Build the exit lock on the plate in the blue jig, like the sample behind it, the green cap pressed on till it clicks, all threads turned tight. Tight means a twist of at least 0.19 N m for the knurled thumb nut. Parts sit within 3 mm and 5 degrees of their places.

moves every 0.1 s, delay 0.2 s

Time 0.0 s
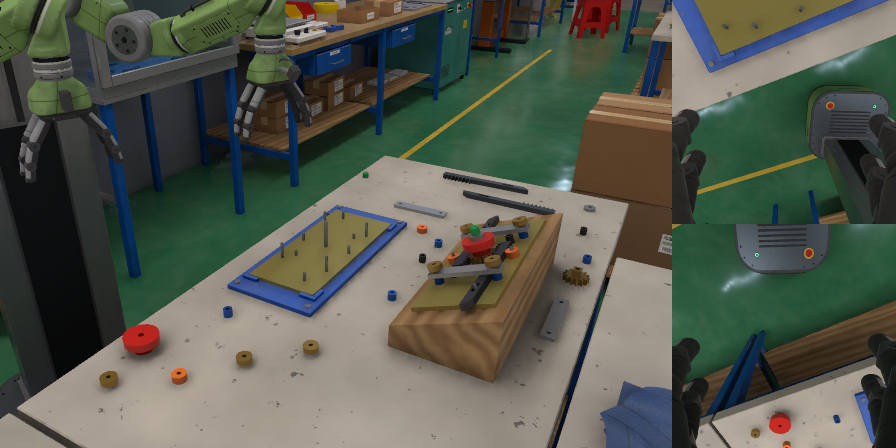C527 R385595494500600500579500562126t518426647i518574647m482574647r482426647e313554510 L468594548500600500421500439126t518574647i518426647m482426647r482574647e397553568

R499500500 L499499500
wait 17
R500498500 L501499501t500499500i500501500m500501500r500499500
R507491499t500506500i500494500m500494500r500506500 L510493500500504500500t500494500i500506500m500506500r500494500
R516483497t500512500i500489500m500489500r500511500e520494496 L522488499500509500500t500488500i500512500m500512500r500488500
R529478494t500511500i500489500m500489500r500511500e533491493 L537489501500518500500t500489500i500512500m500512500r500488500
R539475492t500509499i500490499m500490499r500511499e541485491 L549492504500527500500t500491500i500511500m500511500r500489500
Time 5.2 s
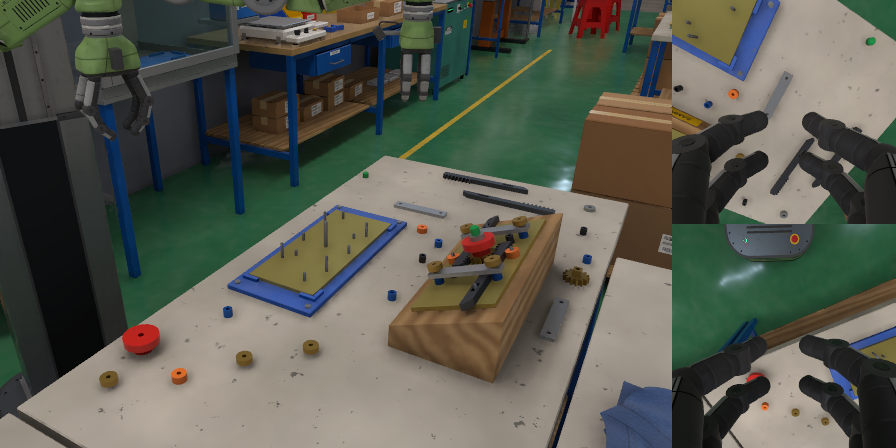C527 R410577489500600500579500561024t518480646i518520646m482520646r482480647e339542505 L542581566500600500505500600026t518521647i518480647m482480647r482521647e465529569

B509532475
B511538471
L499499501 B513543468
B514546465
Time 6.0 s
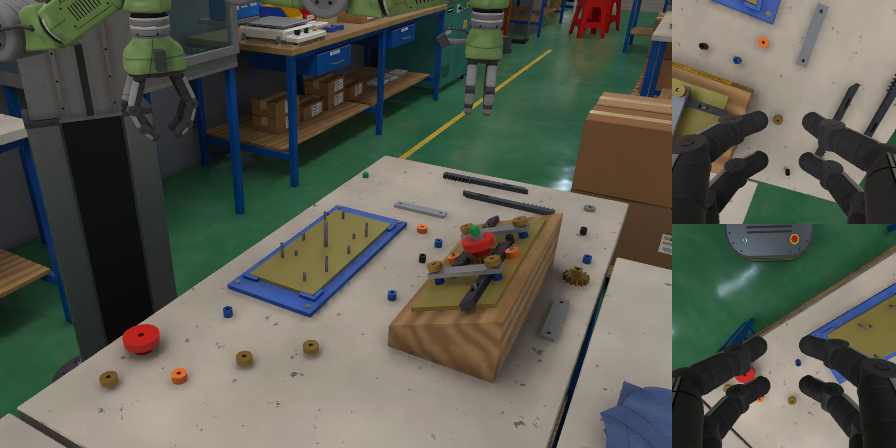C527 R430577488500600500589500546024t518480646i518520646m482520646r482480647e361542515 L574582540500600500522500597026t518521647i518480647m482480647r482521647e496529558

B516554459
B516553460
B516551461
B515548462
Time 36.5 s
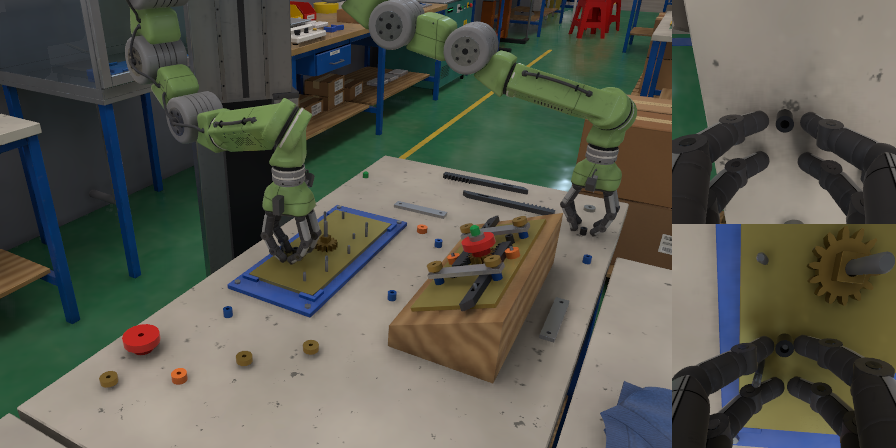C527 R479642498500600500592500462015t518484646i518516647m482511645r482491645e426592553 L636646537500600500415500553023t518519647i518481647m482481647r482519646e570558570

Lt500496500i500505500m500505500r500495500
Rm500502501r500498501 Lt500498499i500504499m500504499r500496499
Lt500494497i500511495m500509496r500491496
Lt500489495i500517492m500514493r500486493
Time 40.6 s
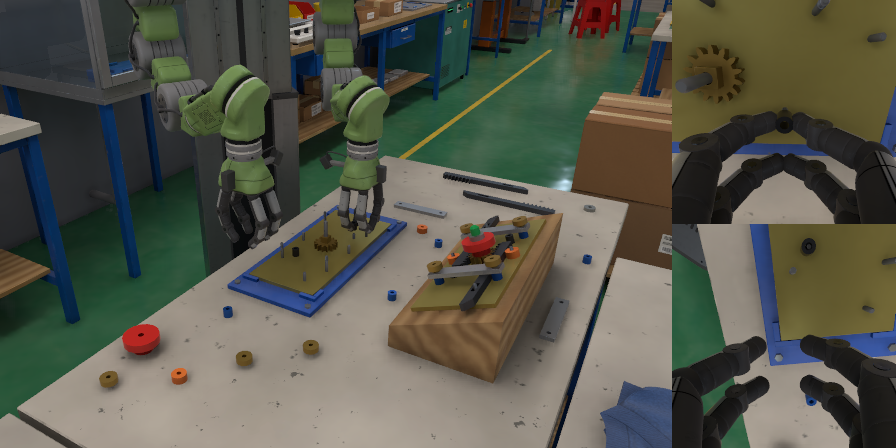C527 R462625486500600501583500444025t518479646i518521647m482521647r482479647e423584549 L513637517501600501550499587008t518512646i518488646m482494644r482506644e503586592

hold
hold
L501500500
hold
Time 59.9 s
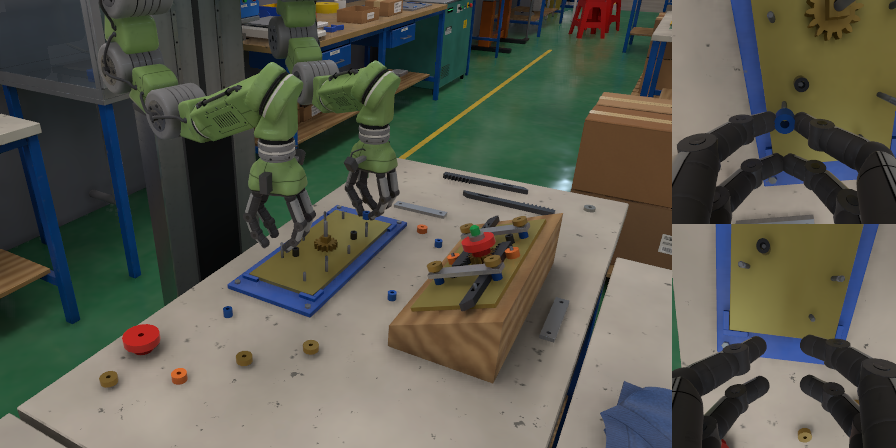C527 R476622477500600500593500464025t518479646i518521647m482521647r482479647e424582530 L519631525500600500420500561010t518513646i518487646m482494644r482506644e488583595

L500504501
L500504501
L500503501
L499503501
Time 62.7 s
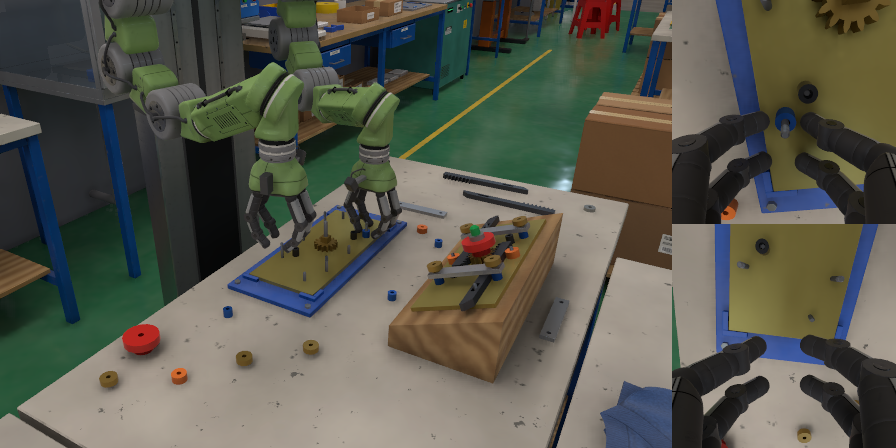C527 R477623477500600500593500463025t518479646i518521647m482521647r482479647e424582529 L519641526500600500421500561024t518520646i518480646m482482646r482518646e488587596

R548516491500517500500 L538485514500518500500t500501500i500499500m500498500r500502500
R555518489499519499500 L550494520500523500500
R558519489499520499500 L554500524501526500500
R554518491499519499500 L553503528501527500500
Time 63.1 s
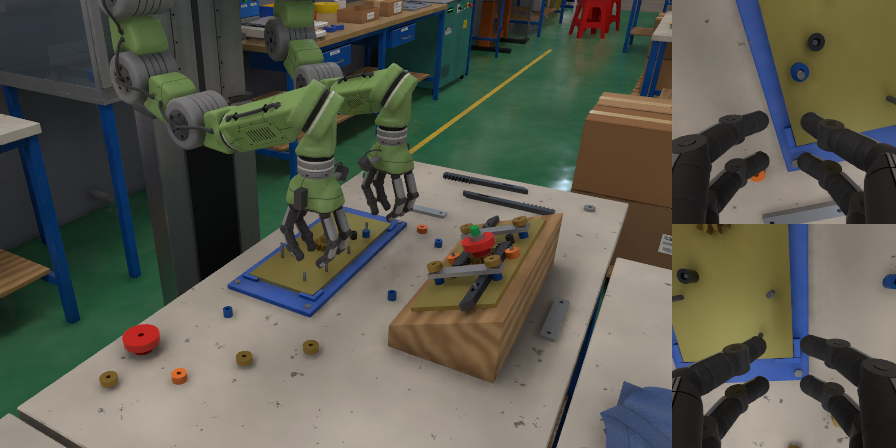C527 R495629474499600501583502444025t518479646i518521647m482521647r482479647e435583522 L530633530500600499434501575025t518520646i518480647m482480646r482520646e490585595

R546516492499516498500 L551503532500528499500
R534513494499512497500 L550503534500528499500
R523510497499509498500 L550503534500528499500
R511506499 L549504534500528499500
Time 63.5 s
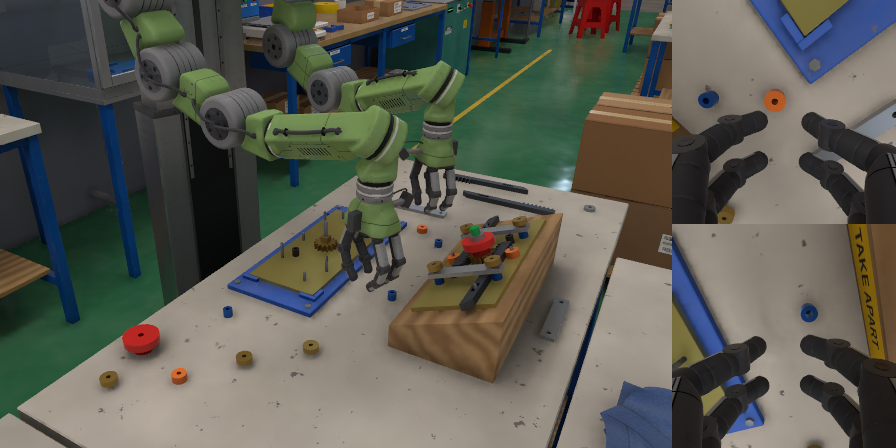C527 R517637469498600501566502425025t518479646i518521647m482521647r482479647e453580514 L554635542499600499470500595026t518521646i518479647m482479646r482521646e498587594

L550504534500528499500
R499500500 L550503533501528499500
L550503532501528498500
L545504529500526498500
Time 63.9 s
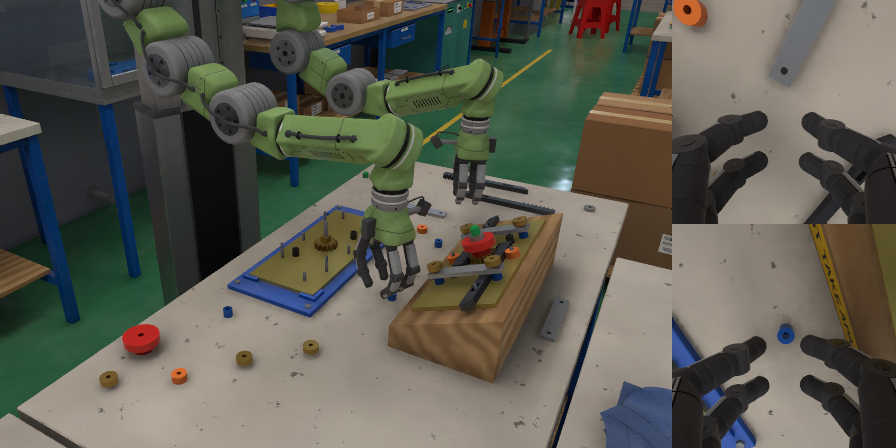C527 R521639469499600500562501421025t518479646i518521647m482521647r482479647e458577512 L576636557499600499511501599026t518521646i518479647m482479646r482521646e509588595

L539503526500522499500
L529504520500517499500
L520504513500512498500
L510503506501506498500
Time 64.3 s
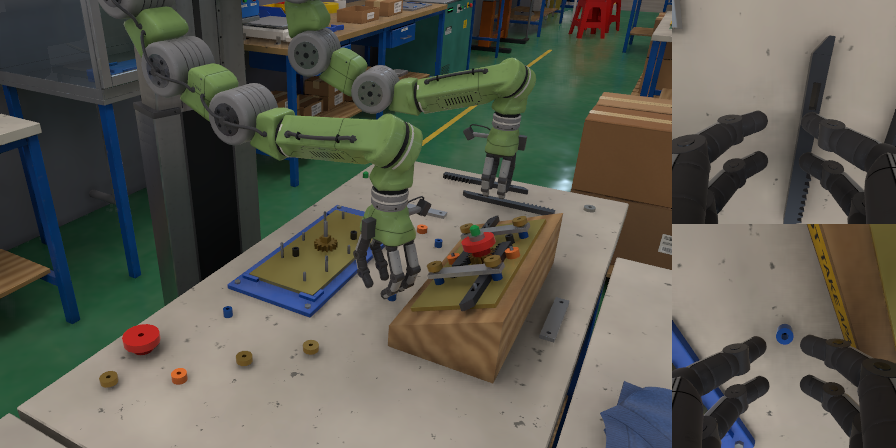C527 R522640469499600500562500421025t518479646i518521647m482521647r482479647e458577512 L595638569498600500546501589026t518521646i518479647m482479646r482521646e523587595

Re501497499 Le503508499
L498499500500500499500
hold
hold
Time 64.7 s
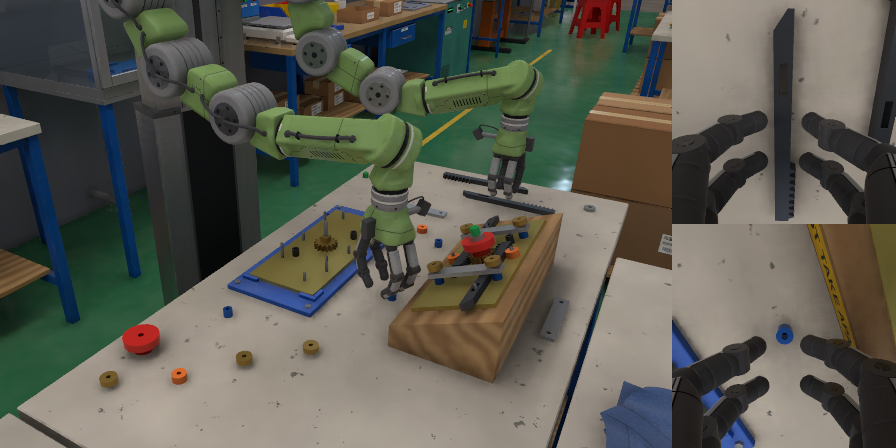C527 R522640469500600500562500421025t518479646i518521647m482521647r482479647e458577512 L599640571500600500553500585026t518521646i518479647m482479646r482521646e527588596

R499494501500489500500
R499488501500476499500
R499490502500464499500
R499495503500455500500
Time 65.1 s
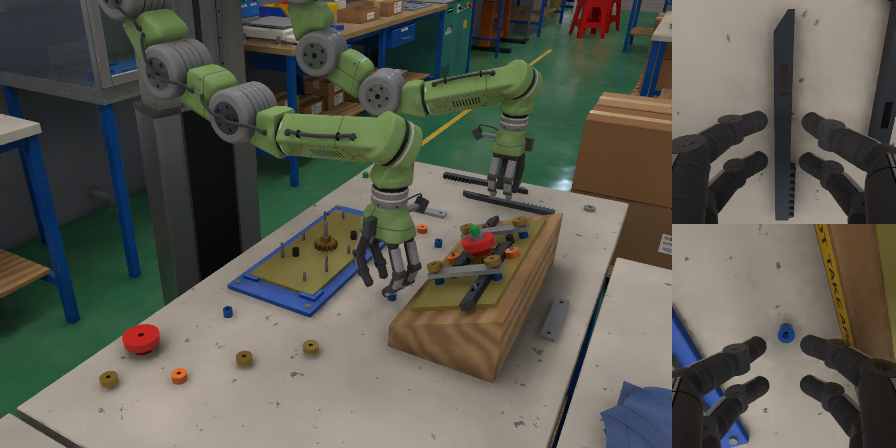C527 R522638469500600500570500429025t518479646i518521647m482521647r482479647e458577512 L599640571500600500553500585026t518521646i518479647m482479646r482521646e527588596

R499498504500449501500
R500498503500446500500
R500499503500445500500
R499500503500445500500
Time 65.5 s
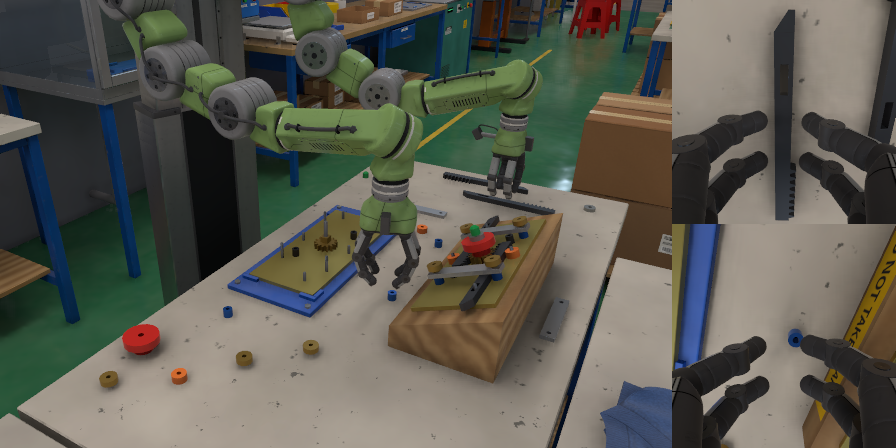C527 R522636470500600500600500490025t518479646i518521647m482521647r482479647e457575513 L599640571500600500553500585026t518521646i518479647m482479646r482521646e527588596

R499500504500445500500
R499501504500445500500
R500500503500444500500e502491500
R500500503500445500500
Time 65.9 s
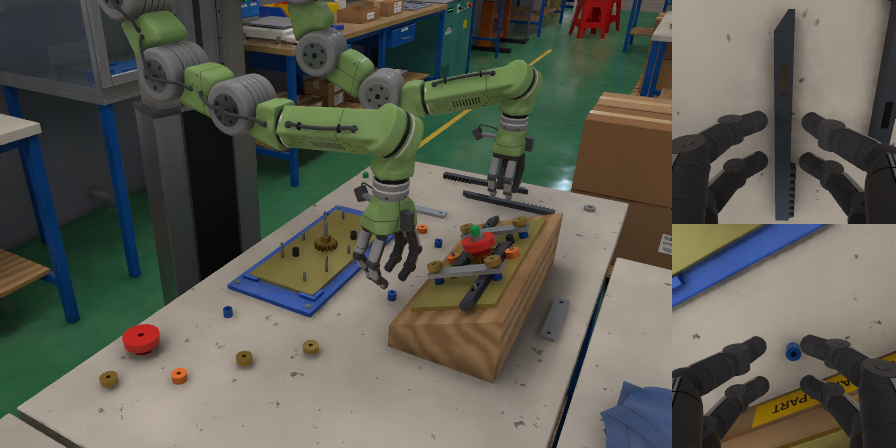C527 R523636471500600500574500567025t518479646i518521647m482521647r482479647e457573514 L599640571500600500553500585026t518521646i518479647m482479646r482521646e527588596

R500500503500445500500
R499502503500445500500
R500500503500445500500
R499500504500445500500e502491500 Le501501499
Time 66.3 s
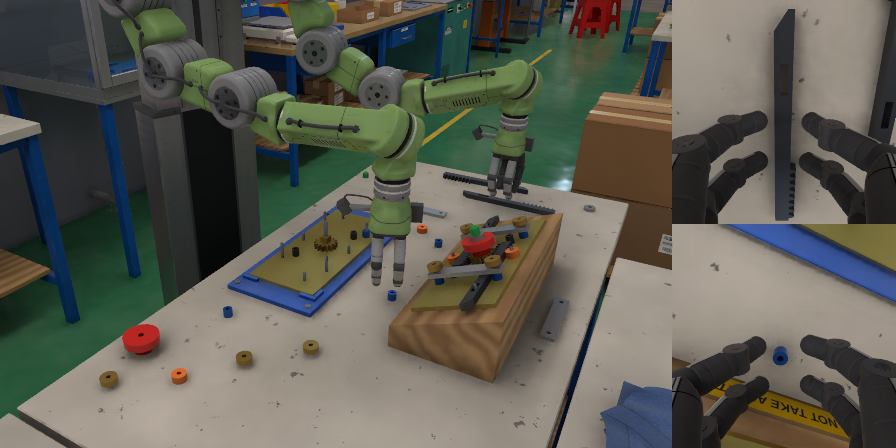C527 R523637472500600500500500600025t518479646i518521647m482521647r482479647e458571514 L599640571500600500553500585026t518521646i518479647m482479646r482521646e527588596

R499500503500445499500e501490500 Le501502499
R499501503500445499500e501497500
R500501503500445500500
R500501504500446500500
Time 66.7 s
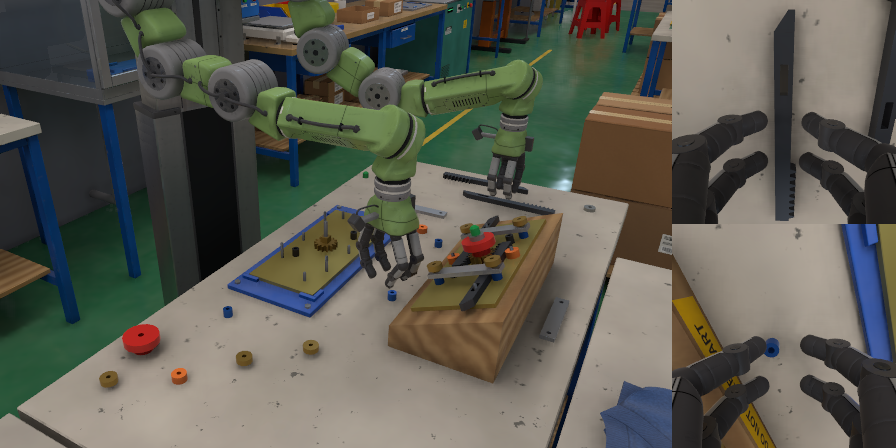C527 R523637474500600500426500568025t518479646i518521647m482521647r482479647e458567515 L599640571500600500553500585026t518521646i518479647m482479646r482521646e527588596

R500501503500451500500e501502501
R499502503500458500500
R499503502500468500500
R499503501500477499500
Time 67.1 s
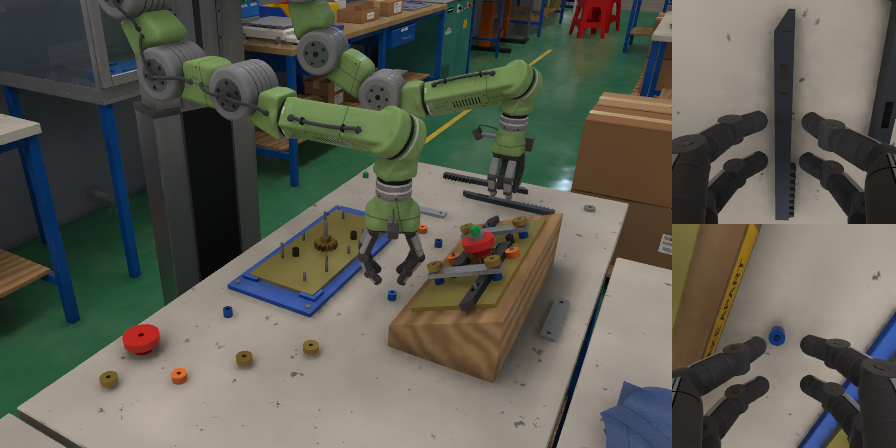C527 R524639475500600500400500497025t518479646i518521647m482521647r482479647e458567515 L599640571500600500553500585026t518521646i518479647m482479646r482521646e527589596

R498503501500488499500
R498501500
R498500500500500500500
hold
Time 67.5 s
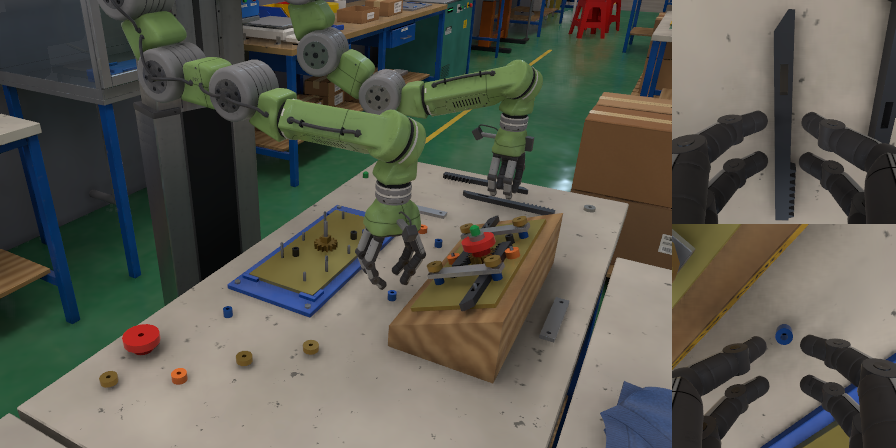C527 R524640476500600500405500469025t518479646i518521647m482521647r482479647e458568516 L599640571500600500553500585026t518521646i518479647m482479646r482521646e527589596

hold
R498504501
R498509501
R498512500
R499510500t500502500i500497500m500497500r500503500
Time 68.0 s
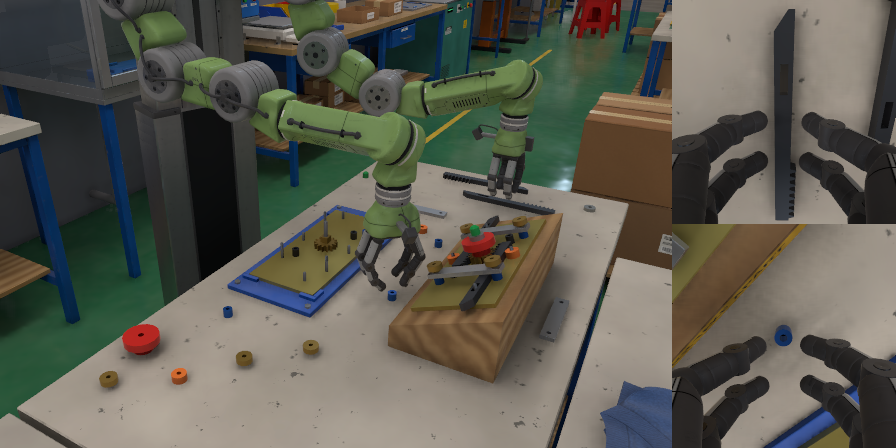C527 R524642476500600500405500469025t518479646i518521647m482521647r482479647e458568516 L599640571500600500553500585026t518521646i518479647m482479646r482521646e527589596

R499508500t500504500i500495500m500495500r500505500
R499504500t500507500i500495500m500495500r500505500
Rt500504500i500495500m500495500r500505500
Rt500504500i500495500m500495500r500505500
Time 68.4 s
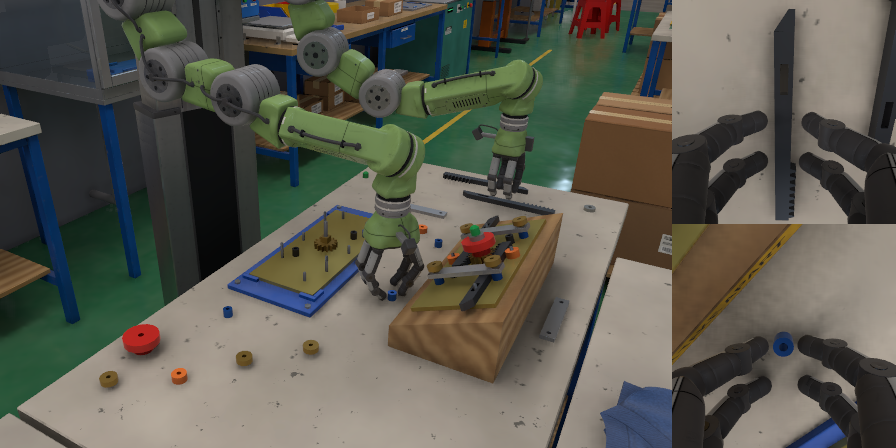C527 R524646476500600500405500469020t518482646i518518647m482518647r482482647e459570515 L599640571500600500553500585026t518521646i518479647m482479646r482521646e527589596

Rt500504500i500495500m500495500r500505500
Rt500505498i500494497m500494497r500506497
Rt500509496i500487494m500489494r500511494
R498498501500501500500t500512494i500482491m500485492r500515492
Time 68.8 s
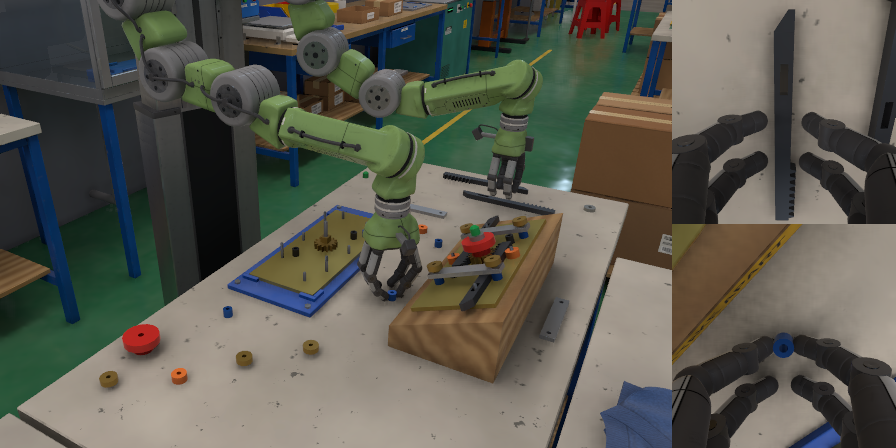C527 R524646475500600500405500469012t518486647i518514647m482512647r482488647e459570515 L599640571500600500553500585026t518521646i518479647m482479646r482521646e527589596

R495489502500508500500r500511495
R491481504500518500500m500490496r500510496
R485481506500529500500
R481485507500538500500i500483493
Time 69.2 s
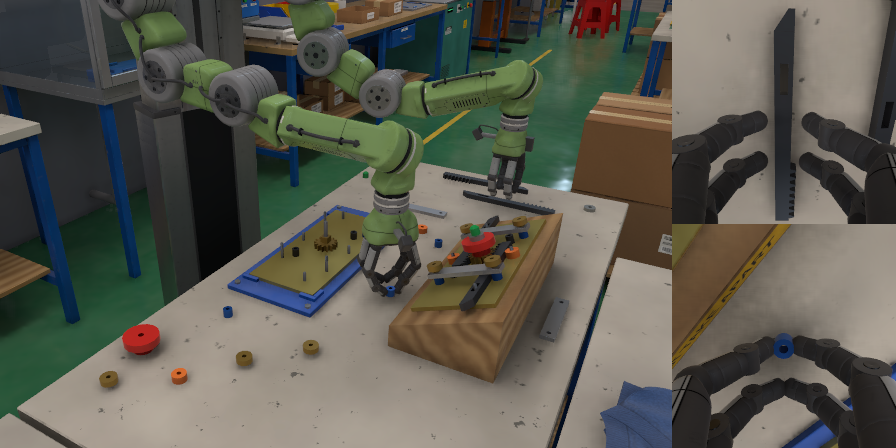C527 R523643476500600500402500478009t518487646i518513646m482506643r482494643e458570516 L599640571500600500553500585026t518521646i518479647m482479646r482521646e527589596

R478487508500544501500
R478487508501547501500
R478488509501548500500
R478488509501548500500
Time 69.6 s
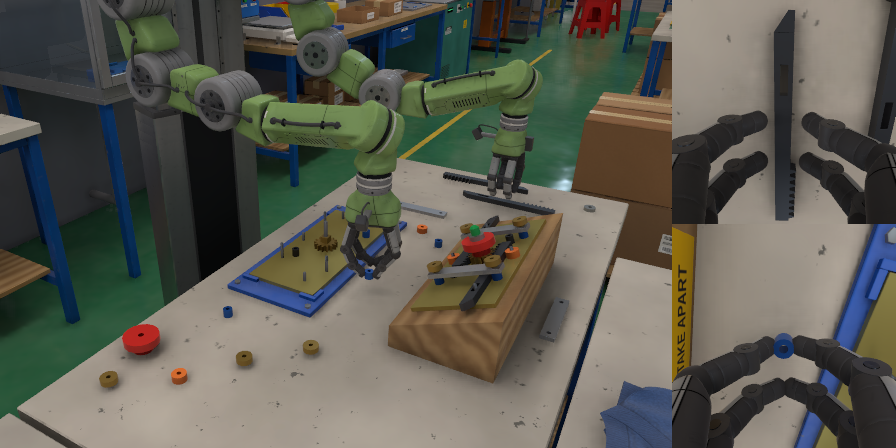C527 R515636479500600499406501535009t518487646i518513646m482506643r482494643e450573520 L599640571500600500553500585026t518521646i518479647m482479646r482521646e527589596

R478488509501548501500
R478488508501548501500
R477490508500548501500
R477493509501549501500
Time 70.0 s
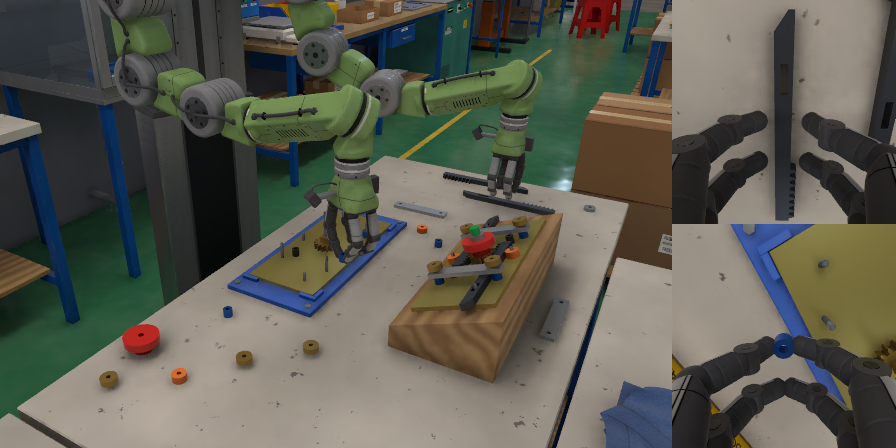C527 R506631483501600500453501588009t518487646i518513646m482506643r482494643e442578524 L599640571500600500553500585026t518521646i518479647m482479646r482521646e527589596

R478497509501548501500
R478499508501548501500
R478500508501548501500
R477500508500548501500
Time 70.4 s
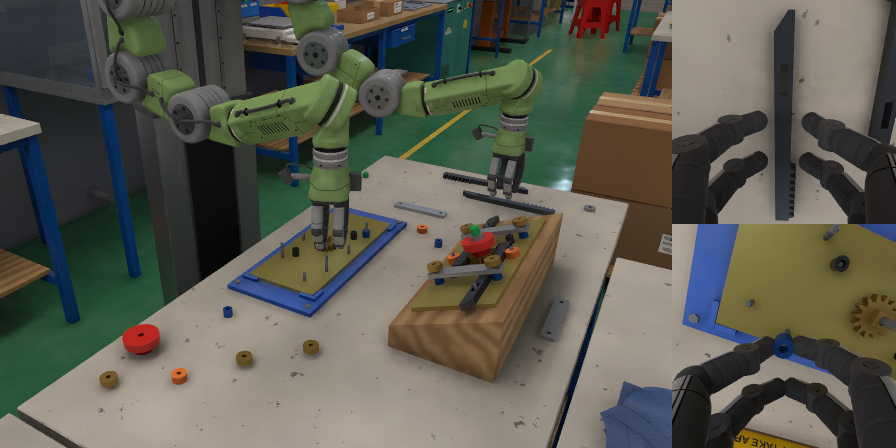C527 R497629486501600499523500597009t518487646i518513646m482506643r482494643e435582528 L599640571500600500553500585026t518521646i518479647m482479646r482521646e527589596

R477501509500548501500
R478501509501548500500
R478501508501548500500e486505509
R478500508500547501500e485500510
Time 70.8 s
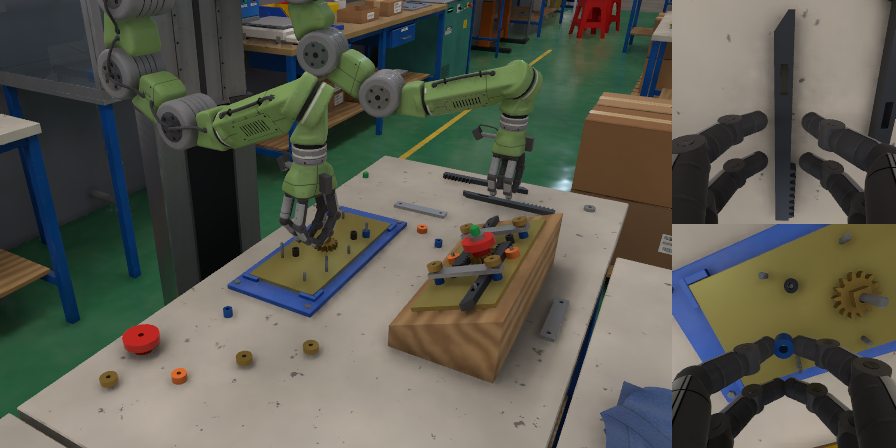C527 R488629490500600499582500558009t518487646i518513646m482506643r482494643e428587532 L599640571500600500553500585026t518521646i518479647m482479646r482521646e527589596

R478500509500547501500e483497511 Le500499500
R478501508501547500500e483500511
R480501507501543500500e485501510
R483502506500537500500e488503508
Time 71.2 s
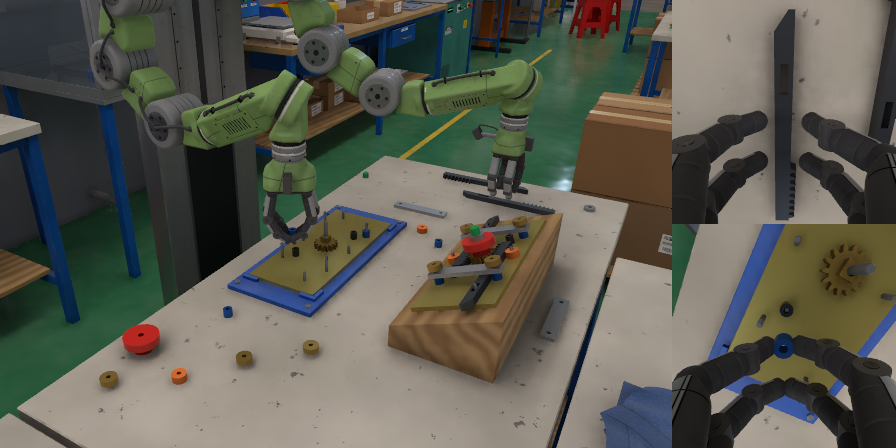C527 R479629493500600500600500490009t518487646i518513646m482506643r482494643e420589537 L599640571500600500553500585026t518521646i518479647m482479646r482521646e527589596

R487505505500528500500e491504507
R490508504500519500500e494505504
R494505502500510501500e498503502
Re501501499
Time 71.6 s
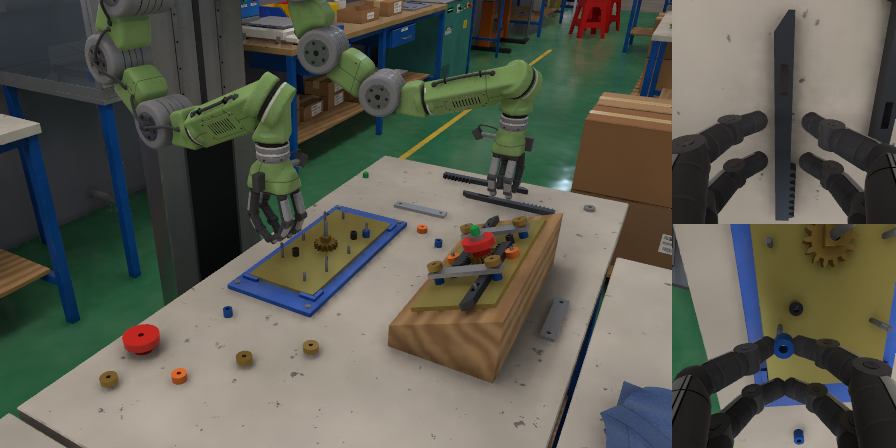C527 R472630496500600500582499443009t518487646i518513646m482506643r482494643e414590541 L599640571500600500553500585026t518521646i518479647m482479646r482521646e527589596

hold
hold
R499501501 L499500500
R499502501 L499502499
R499504500 L499503499
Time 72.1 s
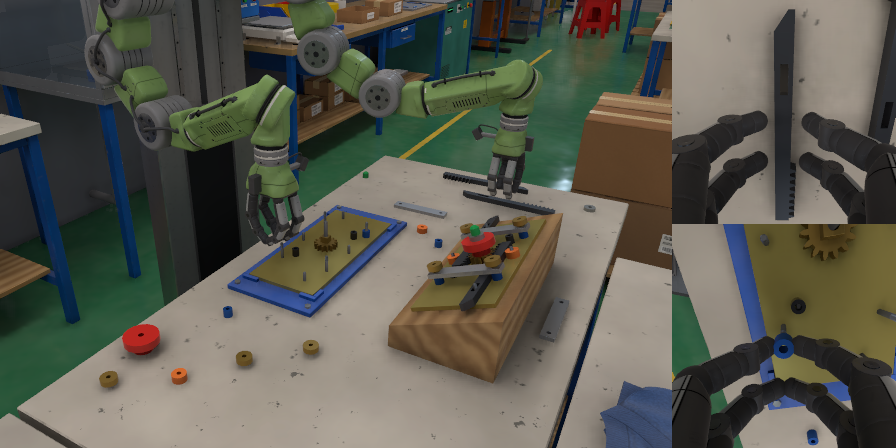C527 R472631496499600500579500439009t518487646i518513646m482506643r482494643e413591542 L599640571500600500553500585026t518521646i518479647m482479646r482521646e527589596

R499504500 L499504499
R499504500500500499500 L499504499500499500500
R499504501 L499503500
R499504501 L499503500
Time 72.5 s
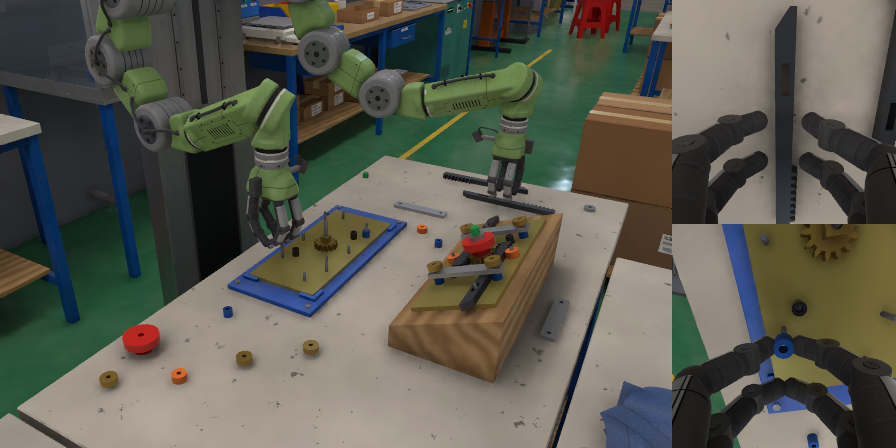C527 R472633496499600500579500439009t518487646i518513646m482506643r482494643e413592542 L599642571500600500553500585026t518521646i518479647m482479646r482521646e527590596

R499504500 L499504500
R499505500 L499504500
R499505500 L499503500
R499505500 L499503500
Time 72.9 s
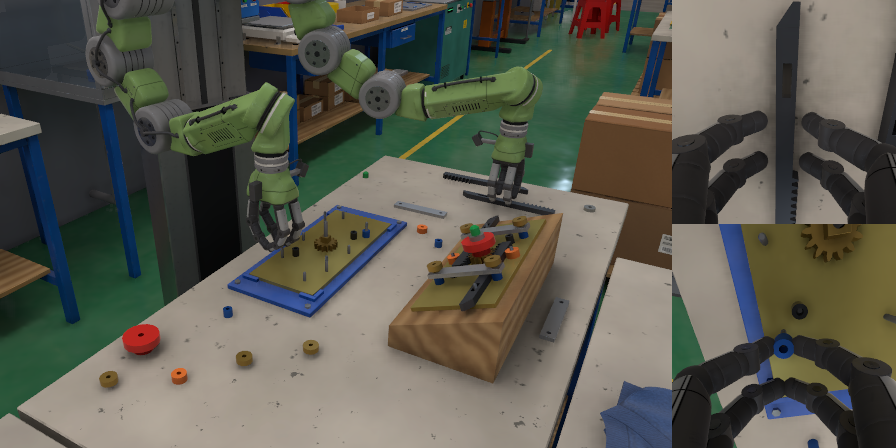C527 R472635496500600500579500439009t518487646i518513646m482506643r482494643e413593542 L599644571499600500552500585026t518521646i518479647m482479646r482521646e527590596

R498505500 L499504500
R499505500 L499503500t500495500i500505500m500505500r500495500
R499505500 Lt500490500m500510500r500490500
R499505501 Lt500495500i500505500
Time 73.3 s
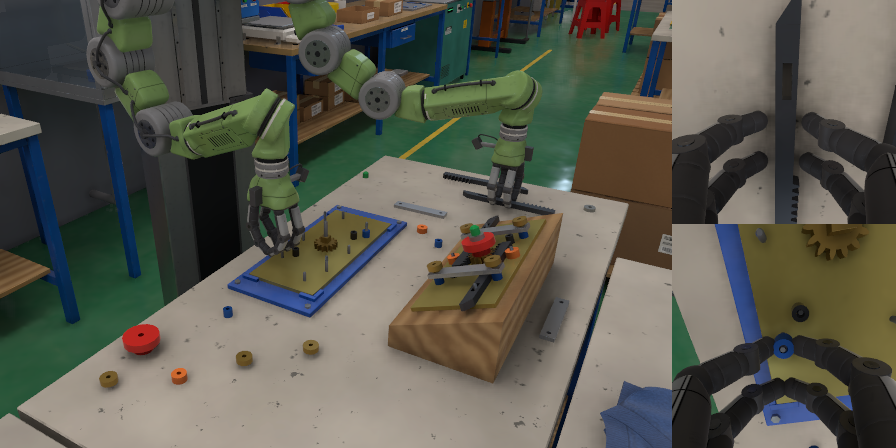C527 R472637496500600500579500439009t518487646i518513646m482506643r482494643e413595542 L600646571500600500552500585026t518521646i518479647m482479646r482521646e527591596

R499505500 Lt500495500i500505500m500505500r500495500
R499505500 Lt500502500i500505500m500499500r500501500
R499505500 Lt500497499i500503499m500505498r500495498
R499504500t500506498i500491497m500495498r500505498 Lt500493497i500509496m500512495r500488495
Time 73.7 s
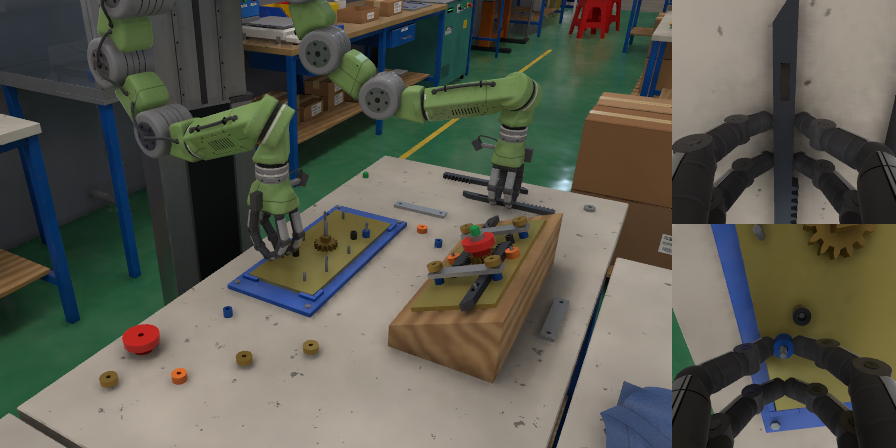C527 R472640496500600500579500439009t518487646i518513646m482506643r482494643e412596542 L600646571500600500552500585015t518515647i518484647m482485647r482515647e527591596

Rt500501500i500499500m500499500r500501500 Lt500487495i500516492m500518492r500481492
R499501501t500499500i500501500m500501500r500499500 Lt500487495i500518492m500519492r500480492
Rt500499500i500502500m500502500r500498500 Lt500488495r500481492
R498500500t500498500i500502500m500502500r500498500
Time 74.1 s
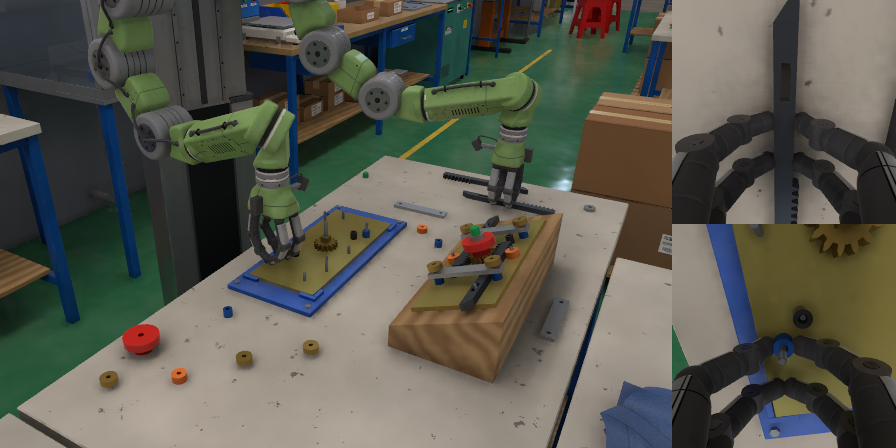C527 R472642496500600500579500439011t518487646i518513646m482506644r482494644e412597542 L600646571500600500552500585012t518513646i518486646m482487646r482514646e527591596

Rt500497500i500503500m500503500r500497500
Rt500494500i500505500m500508501r500492501
Rt500494500i500506500m500509502r500491502
Rt500494500i500506500m500508502r500492502
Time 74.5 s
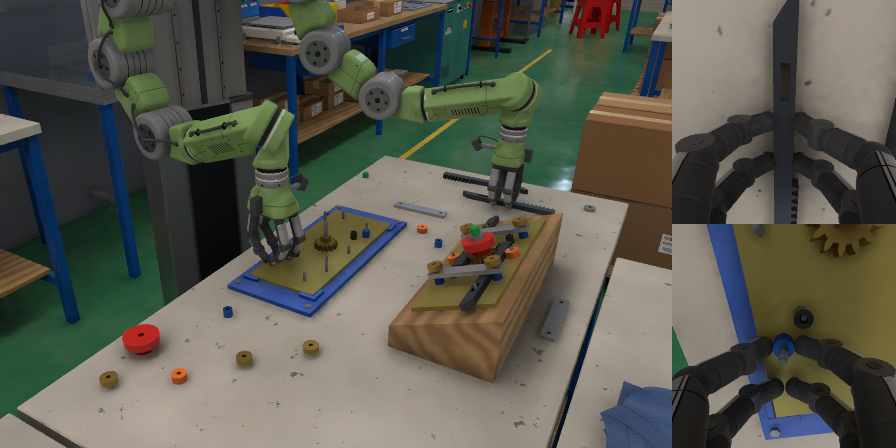C527 R472642496500600500579500439015t518484646i518516646m482509644r482492644e412597543 L600646571500600500552500585011t518513646i518486646m482487646r482513646e527591596

Rt500497501m500505502r500494502 L498498501
Rt500501500i500504501m500503501
Rm500502501
Rt500502500i500501501m500502501
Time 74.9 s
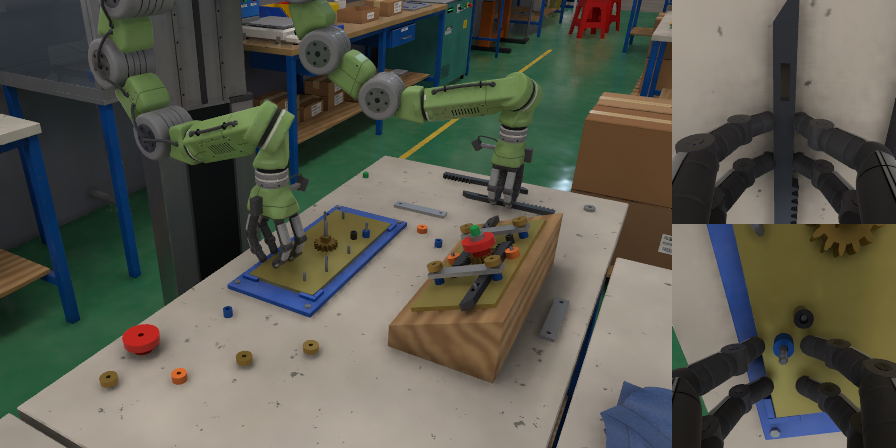C527 R472642496500600500579500439027t518478646i518521646m482518646r482482646e412597543 L599646571500600500552500585011t518513646i518486646m482487646r482513646e527591596

hold
R499498500 L498496499500499500500
R499487500i500500501m500502500 L491488494500496500500
R499475497500499500500i500498500m500501500 L482480487500493499500
R499470484500496500500 L469479477500488499500
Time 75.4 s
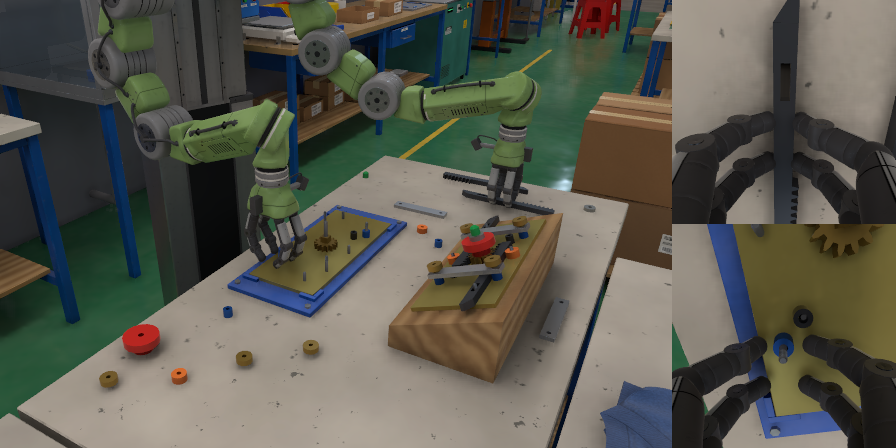C527 R472641496500600500579500439027t518480647i518523647m482520647r482481646e412597543 L599645571499600500551500586011t518513646i518486646m482487646r482513646e527591596

R498473468500493500500t500497500i500500499m500503500r500496500 L457483468500483500500
R496485453500490500500t500496500i500503500m500504500r500495500 L449486462500480501500
R493497444500488500500t500496500i500503500 L447487460500478501500
R485503442500486500500 L446487459500478501500
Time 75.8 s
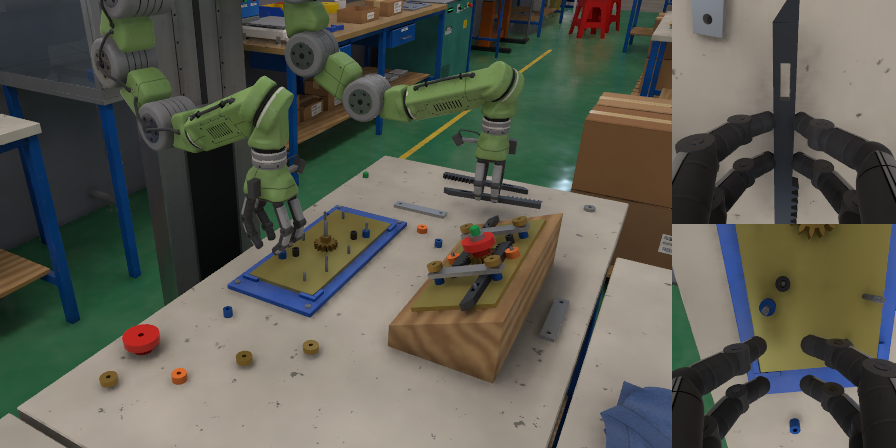C527 R472629487500600500584500445027t518478647i518521647m482521647r482479646e416590538 L584638560501600500532500595011t518513646i518486646m482487646r482513646e518591594

R478504443499485500500 L446487460499478501500
R474504445499484500500 L446487460499478500500
R472505446499483500500 L445488460500478501500
R472505445499483499500e501488465 L445488460500478501500e491491494
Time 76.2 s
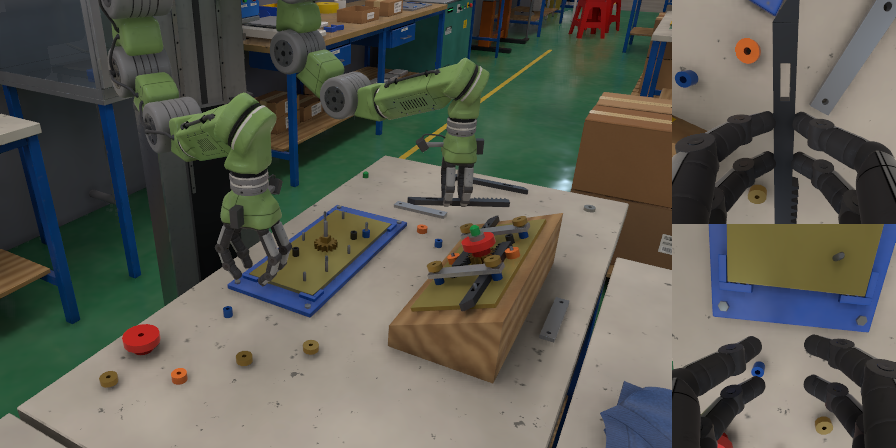C527 R465631461500600501593501464032t518475647i518524647m482524647r482476646e422587525 L562633542501600500500500600011t518513646i518486646m482487646r482513646e506589591

R474505444499483499500e500493480 L446490460499477501500e485490489
R475505444498483500500e500486460 L446494459499477501500e492493494
R475505445499483500500e501491476 L446497459499478501500e488489484
R478506451499485500500e499482461 L446497459500478500500e494493490
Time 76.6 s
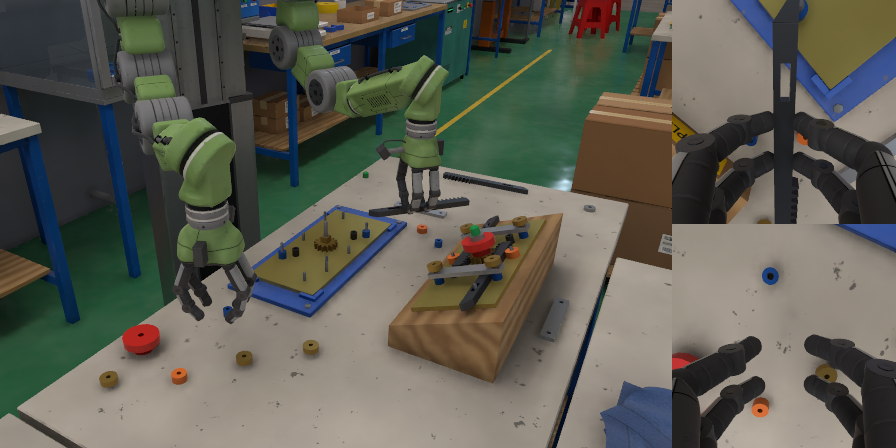C527 R453633437500600501599500489032t518475647i518524647m482524647r482476647e423582509 L539629525501600500467500594011t518513646i518486646m482487646r482513646e498585588

R482508458499487500500 L445497460500477500500e488489477
R487510471498491500500 L445498460499477501500e488486474
R493513485498495500500 L446498461499478501500i500516493
R498509495 L451499465499480500500
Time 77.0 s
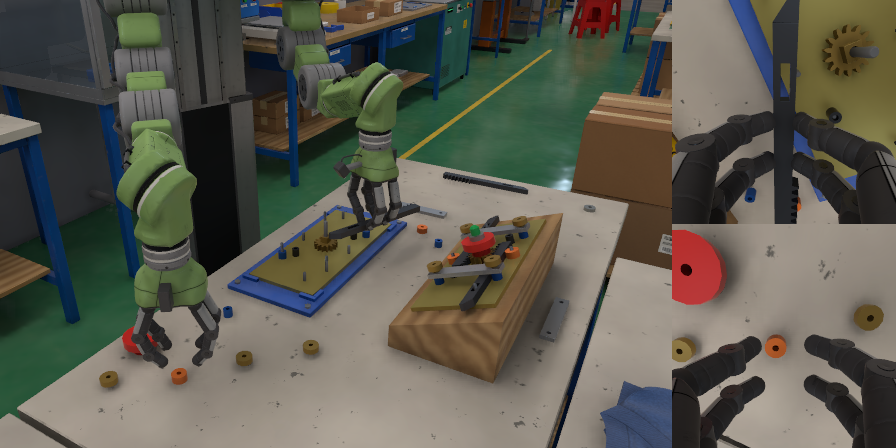C527 R445637417500600502599500510032t518475647i518524647m482524647r482476647e422574492 L515629507501600501438500578011t518513646i518486646m482487646r482513646e492581580

L459500470499483500500
R500499502 L470505479499488501500
L480508487499492501500
L490506495
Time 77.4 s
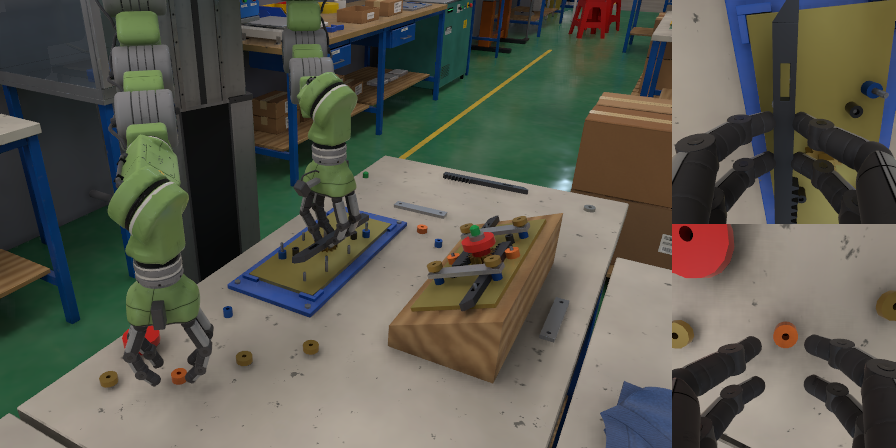C527 R443640414500600500599500513032t518475647i518524647m482524647r482476647e422573488 L496630492501600501419500558011t518513646i518486646m482487646r482513646e487576569

L497501500499499500500
L500498501
hold
hold
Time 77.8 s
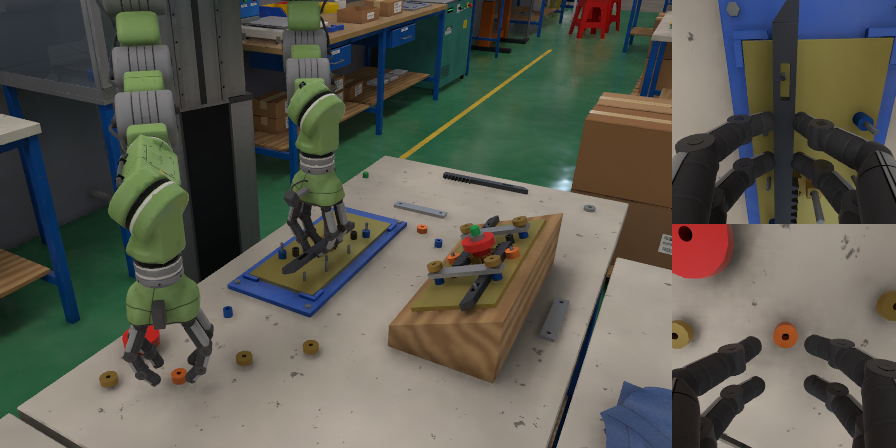C527 R443640414500600500599500513032t518475647i518524647m482524647r482476647e422573489 L492632489500600500416500554011t518513646i518486646m482487646r482513646e485575566

R500499501
L501499502
L502499502
hold
hold
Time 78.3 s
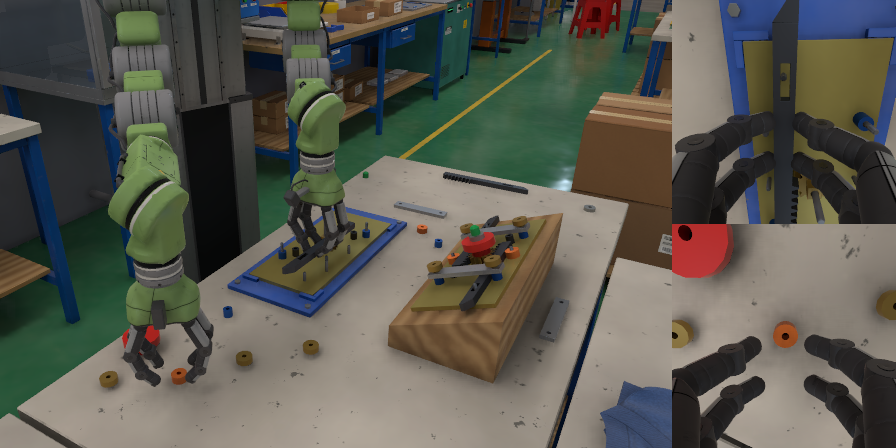C527 R443640414500600500599500513032t518475647i518524647m482524647r482476647e422573488 L492632489500600500416500554011t518513646i518486646m482487646r482513646e485576566

hold
R500500502 L500500502
R500502502 L500502502501501499500
R500503501 L500504501
R501503501 L500504501501501499500
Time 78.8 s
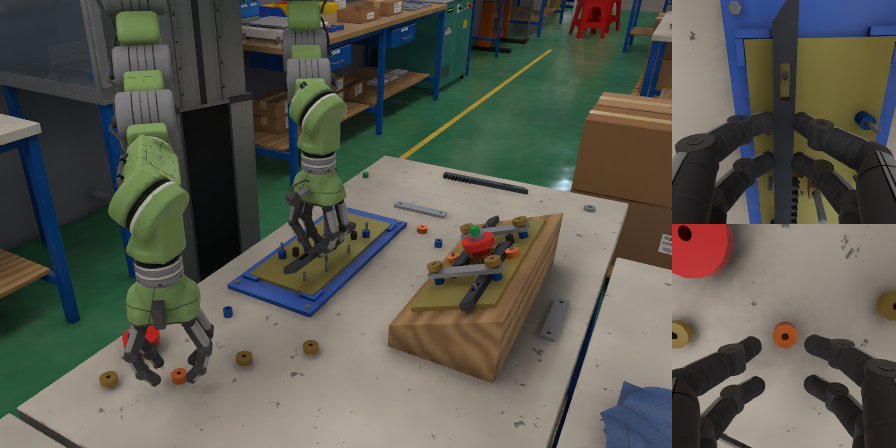C527 R443640414500600500599500513032t518475647i518524647m482524647r482476647e422573488 L493632489500600500416500554011t518513646i518486646m482487646r482513646e485576566

R501503502 L501504502
R501503502 L500503501
R500503502500499500500 L500503502
R500503501 L500504502
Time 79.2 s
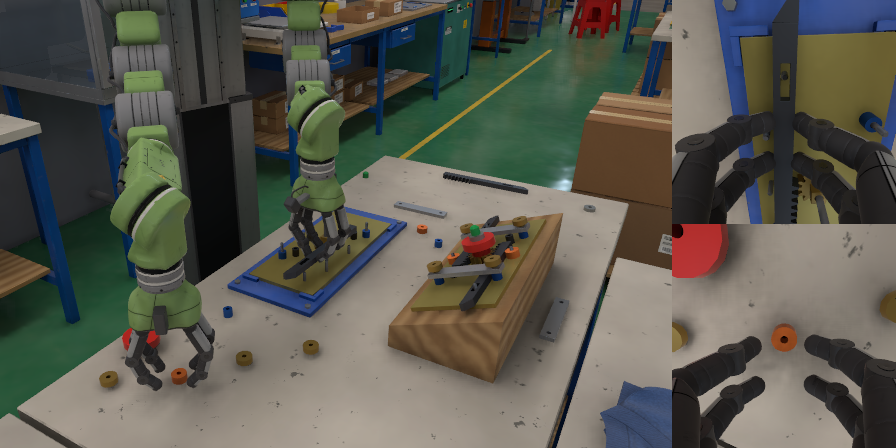C527 R444642414500600500599500513032t518475647i518524647m482524647r482476647e422574488 L493635489501600502417500555011t518513646i518486646m482487646r482513646e485576566

R500503501 L500504502
R500503501 L500503501
R500503502 L500502501
R500503502 L500503501
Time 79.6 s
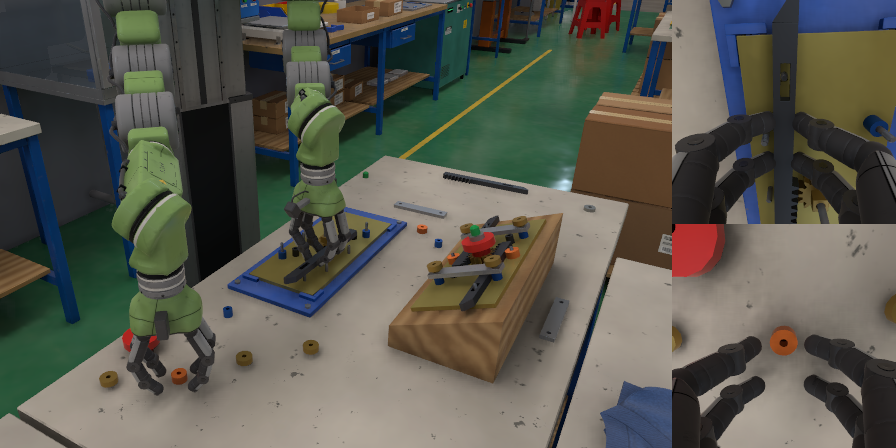C527 R444644414500600501599500514032t518475647i518524647m482524647r482476647e422574488 L493637489501600502417500555011t518513646i518486646m482487646r482513646e485577566

R500502502t500506500i500494500m500494500r500505500 L500503502i500515494m500519491r500481491
R500501502t500512500i500489500m500489500r500511500 L500504502
Rt500503499i500495499m500495499r500504499 L500504502
Rt500507497i500489496m500489496r500511496 L500503501
